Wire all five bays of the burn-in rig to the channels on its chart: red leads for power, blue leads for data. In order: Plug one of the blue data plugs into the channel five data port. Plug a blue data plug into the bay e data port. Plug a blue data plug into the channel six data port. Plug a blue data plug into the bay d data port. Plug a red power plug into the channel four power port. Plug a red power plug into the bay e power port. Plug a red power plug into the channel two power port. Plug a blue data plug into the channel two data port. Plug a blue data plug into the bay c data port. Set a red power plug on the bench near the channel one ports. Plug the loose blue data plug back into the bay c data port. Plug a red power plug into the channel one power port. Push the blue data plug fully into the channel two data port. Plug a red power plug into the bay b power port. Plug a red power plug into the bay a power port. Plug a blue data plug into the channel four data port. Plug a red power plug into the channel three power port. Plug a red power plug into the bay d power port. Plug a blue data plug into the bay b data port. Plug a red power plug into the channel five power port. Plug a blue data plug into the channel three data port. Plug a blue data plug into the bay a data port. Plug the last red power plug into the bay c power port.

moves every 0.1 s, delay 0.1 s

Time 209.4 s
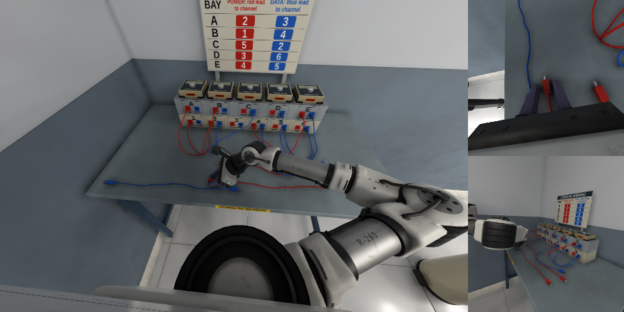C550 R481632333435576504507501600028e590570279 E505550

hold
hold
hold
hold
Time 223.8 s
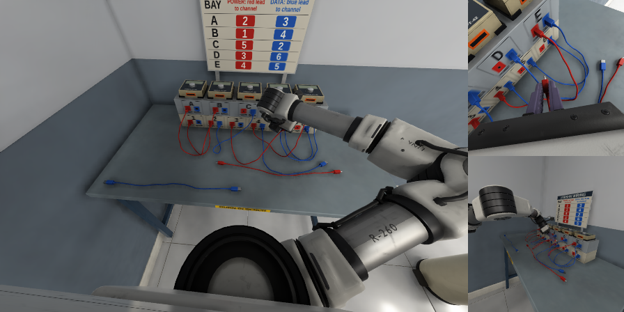C550 R555602379543577547575499433012e586548281 E505550

R488498525501481501500
R491501520501481501500
R493504517500480500500
R494507514500480500500
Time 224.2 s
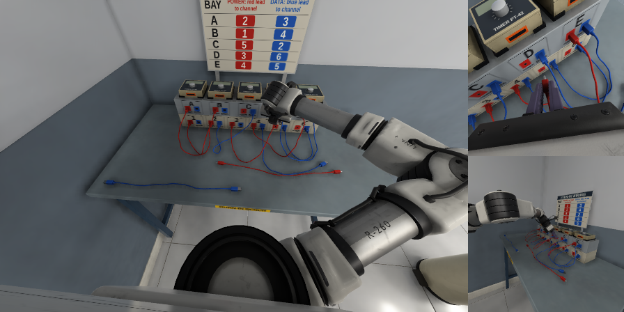C550 R550601389528577557590500457012e586551283 E505550

R496509512500481500500
R498509512501484500500
R498508512501487500500
R499505511500491500500
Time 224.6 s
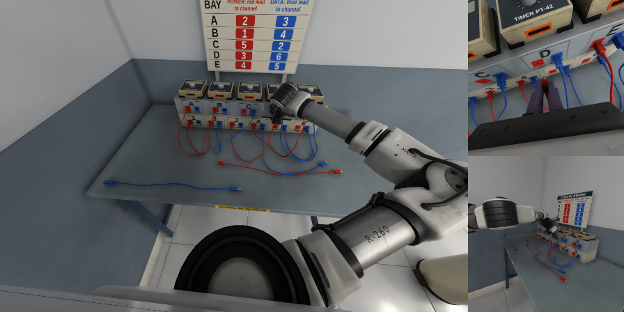C550 R548604395511577563598500482012e588557281 E505550

R499503509500495500500
R500502506
R501501503500499500500
hold
